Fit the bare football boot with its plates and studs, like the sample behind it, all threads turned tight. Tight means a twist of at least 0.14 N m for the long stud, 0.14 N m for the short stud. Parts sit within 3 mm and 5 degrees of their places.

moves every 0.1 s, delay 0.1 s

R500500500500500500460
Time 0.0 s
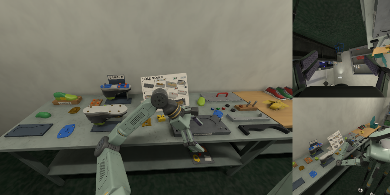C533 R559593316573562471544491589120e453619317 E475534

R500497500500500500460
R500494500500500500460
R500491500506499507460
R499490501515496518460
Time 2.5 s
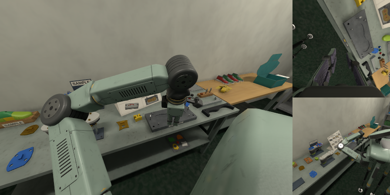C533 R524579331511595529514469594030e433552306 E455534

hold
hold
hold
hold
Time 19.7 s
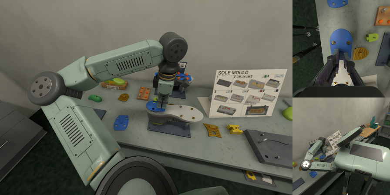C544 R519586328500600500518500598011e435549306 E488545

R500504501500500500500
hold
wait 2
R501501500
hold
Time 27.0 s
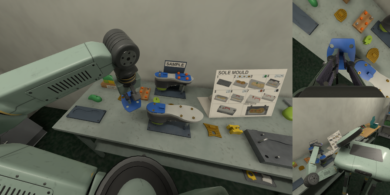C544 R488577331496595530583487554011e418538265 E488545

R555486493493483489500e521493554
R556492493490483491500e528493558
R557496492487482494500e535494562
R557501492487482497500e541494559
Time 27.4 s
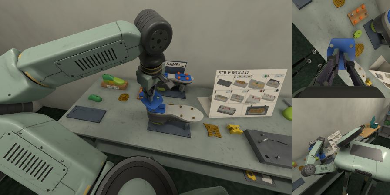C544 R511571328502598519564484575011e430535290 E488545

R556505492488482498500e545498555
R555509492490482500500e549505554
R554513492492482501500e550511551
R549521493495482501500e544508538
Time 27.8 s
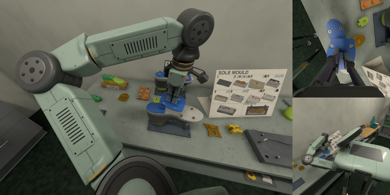C544 R532573325501600504545496589011e445534307 E488545

R541527495499483500500e535512529
R524527497501487499500e518514518
R510523499501491499500e505510508
R502515500500494499500
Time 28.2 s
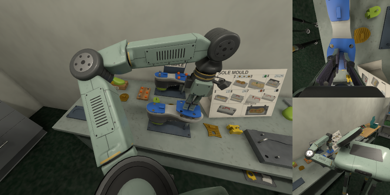C544 R549585323499600500522500598011e460540321 E488545

R500506500
hold
hold
hold
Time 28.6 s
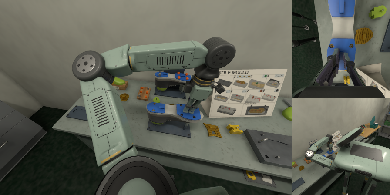C544 R549587323500600500518500598011e460540321 E488545

R500501500
R501502500
R501503500
R500503500
R500503500
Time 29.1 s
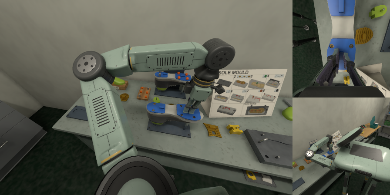C544 R550588323500600500518500598011e460540321 E488545

R500503500
R500502500
R500501500
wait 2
R500501500500500500511
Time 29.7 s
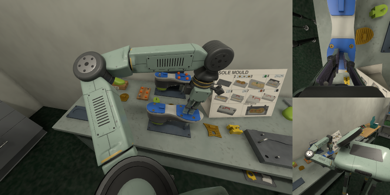C544 R550589323500600500518500598011e460541322 E488545

hold
hold
hold
hold
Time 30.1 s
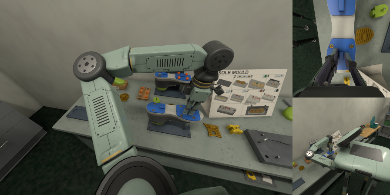C544 R550590323500600500518500598022e460541322 E488545

hold
R499490501
R499472502
R492466511500500500508
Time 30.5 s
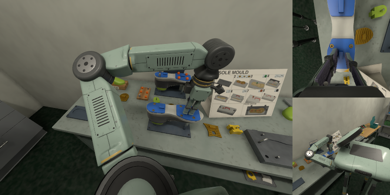C544 R549587323500600500518500598022e460540321 E488545

R480478526500500500500
R470497539503501499500
R467510544507504497500
R468517542510506497500
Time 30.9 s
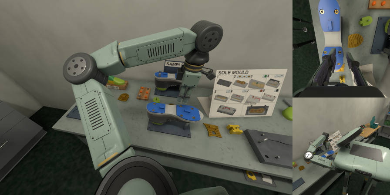C544 R540580335501600503519497598030e455540318 E488545

R467520543513507498500
R467520543514507499500
R468520543514508500500
R469519543512508501500
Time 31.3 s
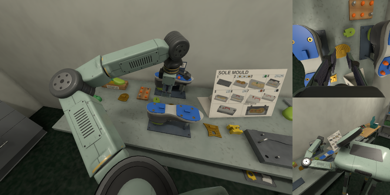C544 R525589355506597522530477593030e439553312 E488545

R468520543509507503500
R467520543506507504500
R467520543504507505500
R467520542501507505500
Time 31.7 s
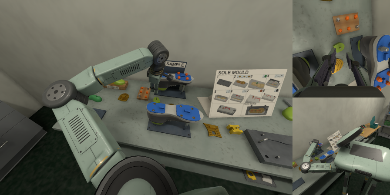C544 R513596371504595530540471587030e434558310 E488545

R468520541497507505500
R468521541493507505500
R468522542490508504500
R471525538488508503500
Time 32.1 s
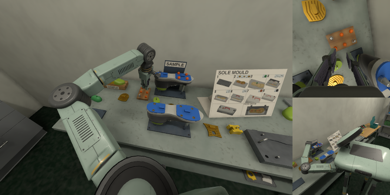C544 R497606390501598520552482584030e436564313 E488545

R475530532487507502500
R482531522488506502500
R491528512490505501500
R498519504494503500500
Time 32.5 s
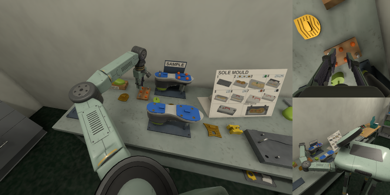C544 R489616400500600504559497581030e443567319 E488545

R500511501
hold
R500501500500500500500
hold
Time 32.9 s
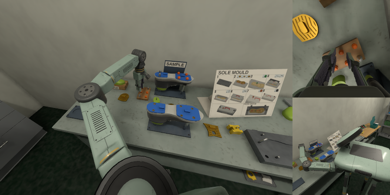C544 R489621400500600500561500580030e445570322 E488545

hold
R501508500
R501515499500501501500
R501517499
R501513499
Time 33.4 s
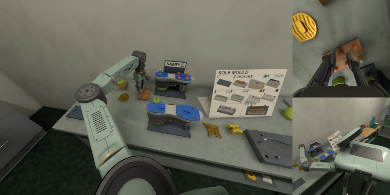C544 R489624400500600500561500579030e445572322 E488545

R500508499
R500504500
hold
hold
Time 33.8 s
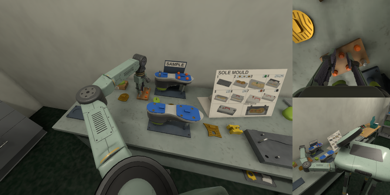C544 R489628400500600500561500579030e445573322 E488545

R500500500500500500470
hold
hold
hold
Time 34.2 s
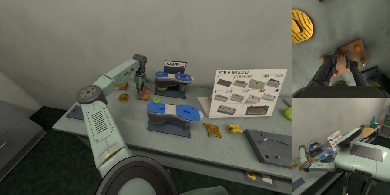C544 R489628400500600500561500579022e445573322 E488545

hold
hold
hold
hold
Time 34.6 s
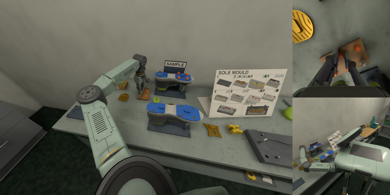C544 R489628400500600500561500579017e445573322 E488545

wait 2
R496500501
R492500502
R489500502
R490500502
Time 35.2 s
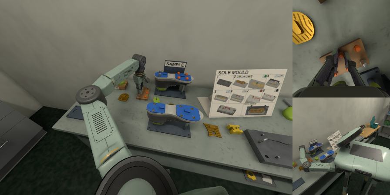C544 R487628401500600500561500579017e444573321 E488545

R493500501
R497497500
R499482500e500495499
R502465498501500500500
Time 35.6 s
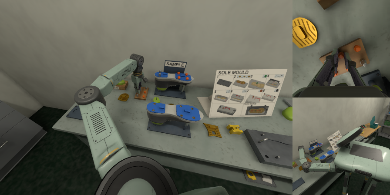C544 R485627401500600500561500579017e444573321 E488545

R510457488505500500500
R519457478510500500500
R524462470513500500500
R528465467514501500500
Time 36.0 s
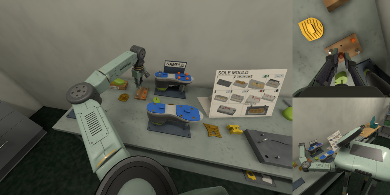C544 R490609395499599511561492579017e438564315 E488545

R529467466513501499500
R529468467511501498500
R530469464507501497500
R531473463503501497500
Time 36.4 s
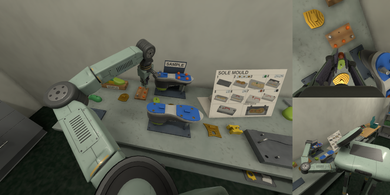C544 R502595381500596529562477575017e433558308 E488545

R533476462500501497500e505489501
R533479461498501497500
R534483459495501498500
R535487458492501499500
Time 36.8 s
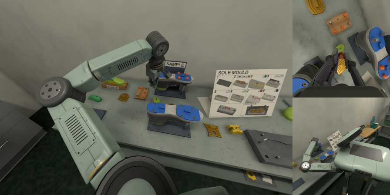C544 R516585364504595530562474574017e436552309 E488545

R537491456488501500500
R536495456486501501500
R534497459487500502500
R531498461487500502500
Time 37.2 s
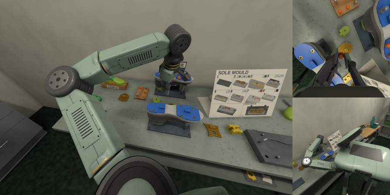C544 R531582346504599514563487577017e446545315 E488545

R524498470489500502500
R517499479492501502500
R510500488495501502500
R505500495
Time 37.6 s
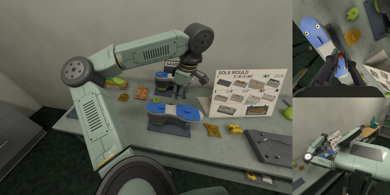C544 R540581335500600501564499577017e454542319 E488545

hold
R500500500
hold
hold
R505506496
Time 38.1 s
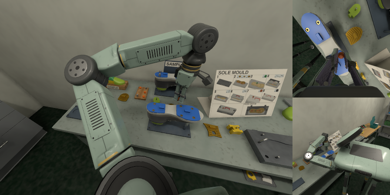C544 R541581334500600500564500577017e454542319 E488545

R510513492
R510514493500501499500
R506513495
R502509498
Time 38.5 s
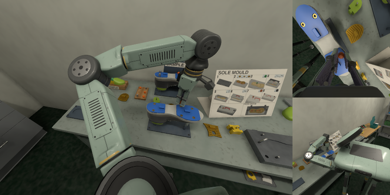C544 R544586332500600500564500577017e456544321 E488545

R501507499
R500505500
R500504500500504500500
R500502500500523500500
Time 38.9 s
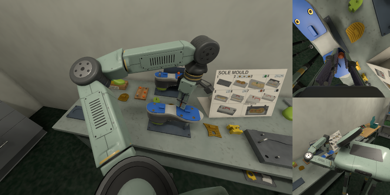C544 R544588331501600500565500576017e456545321 E488545

R500502500500544500500e503518509
R500502500500555500500e502510505
R500502500500558500500e501502501
R500502500500559500500e501502501
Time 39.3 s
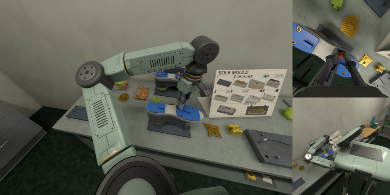C544 R544588331500600500594500534017e457549324 E488545

R500502500500557500500e501504502
R500502500500558500500e500505502
R500502500500554500500e499498499
R500500500500536500500e498494497
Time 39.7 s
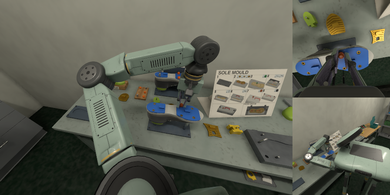C544 R544588331500600500588500453017e457550324 E488545

R500497500
hold
hold
R500500500
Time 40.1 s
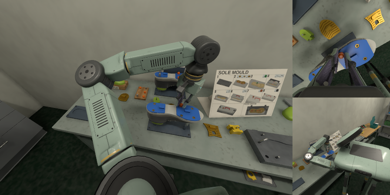C544 R544588331500600500569500428017e457548323 E488545

hold
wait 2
R500499500500477499510
R501498500500454499506
R500499500500443500500
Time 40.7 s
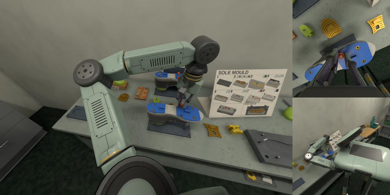C544 R544588331501600500589499454023e456544321 E488545

R500501500500444500500e499487493
R500502500500443500500e500498499
R500502500500443500500e500503501
R500502500500443500500e500503501
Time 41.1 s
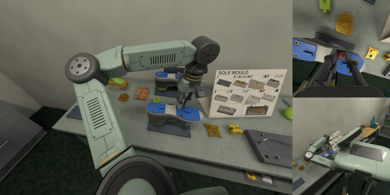C544 R544589331500600500594500535023e456541319 E488545

R500502500500451500477e500503501
R500501500500489500500
R500500500500531500500
R500500500500553500500
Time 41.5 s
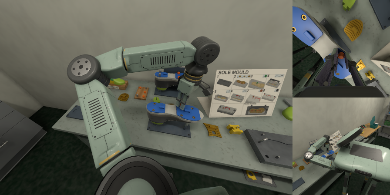C544 R544589331500600500580500559018e456542320 E488545

R500500500500556500500e502515508
R500500500500557500500e501506503
R500500500500558500500e500502501
R501500500500558500500e500497499
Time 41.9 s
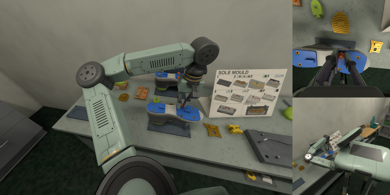C544 R544589331500600500596500472017e457550324 E488545

R501500500500550500510e500497499
R501500500500512500505
R501500500500469500500
R499500500500447500500
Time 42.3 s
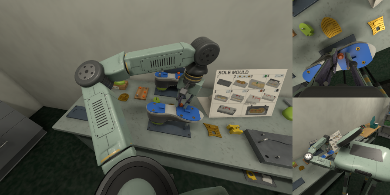C544 R544589331500600500588500453022e456546322 E488545

R499499500500442500500e497484491
R500500500500442500500e498491495
R501500501500443500500e499496498
R500500500500444500500e499500500
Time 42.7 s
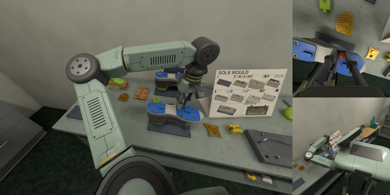C544 R544589331500600500594500535022e456541319 E488545

R500500500500451500478e500502501
R500500500500490500500
R500500500500532500500
R500500500500552499500
